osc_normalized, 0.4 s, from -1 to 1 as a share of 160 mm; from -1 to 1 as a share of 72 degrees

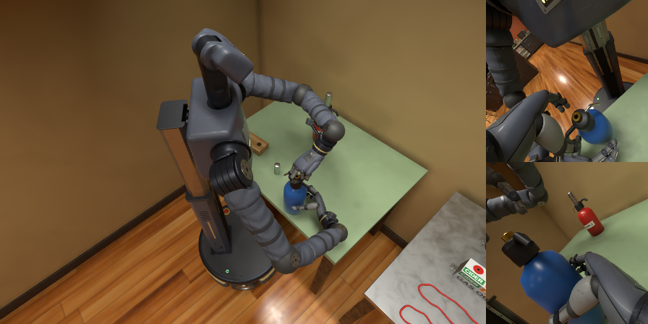R 316 -75 861, -87 47 -17, 46 88 8, 96, tips 14 -11 123, 21 106 124, 4 102 125, -13 101 122, -27 96 106. L 318 -78 1030, 1 0 -100, 89 46 1, 63, tips 15 -9 125, 24 -87 125, 6 -87 125, -10 -40 66, -21 -39 59. Base. Camera 140 -681 1933, -4 61 -79, 99 -5 -9

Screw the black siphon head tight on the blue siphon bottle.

[0.000, 0.000, 0.000, -0.010, 0.005, 0.000, -1.00, 0.006, -0.032, -0.019, 0.000, 0.030, -0.017, 0.000, 0.044, -0.026, 0.000, 0.053, -0.033, 0.002, 0.047, -0.027, 0.001, 0.000, 0.043, -0.003, 0.001, 0.082, -0.36, 0.000, 0.056, 0.000, -0.001, -0.019, -0.001, 0.000, -0.031, 0.000, 0.000, 0.000, 0.013, 0.000, 0.006, 0.013, 0.000, 0.000, 0.000]
